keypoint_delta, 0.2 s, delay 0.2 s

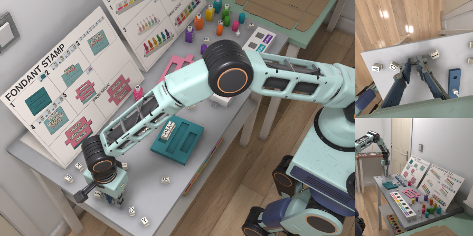R -181 1124 447, 0 100 0, -88 0 47, 18. Base. Camera 1156, 0 84 54, 100 0 0

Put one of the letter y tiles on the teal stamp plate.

R500495500495500503505500497 B500500500
